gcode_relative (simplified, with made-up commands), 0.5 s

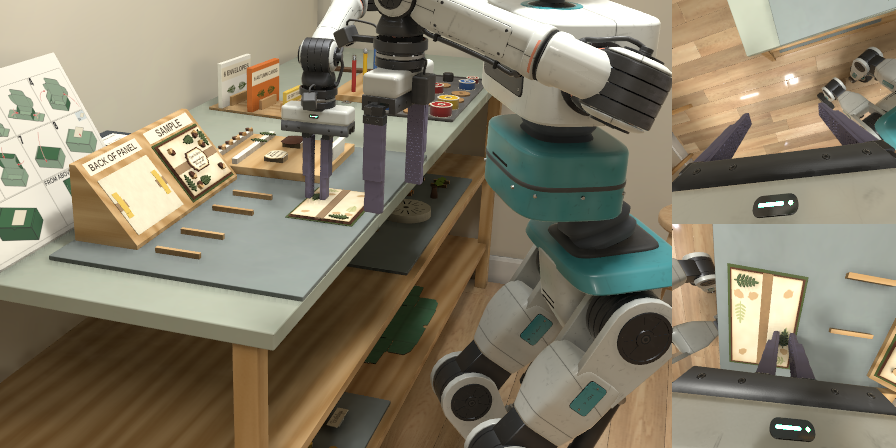R 435 -164 27, 0 0 -100, 89 -45 0, 18. L 400 345 206, 0 0 -100, -57 -82 0, 126. Base. Camera 671 1548 626, -15 -92 -36, -99 15 2

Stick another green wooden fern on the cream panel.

T1 G91 G1 X0.0 Y0.0 Z0.0 A0.0 B0.0 C0.0 S32.6
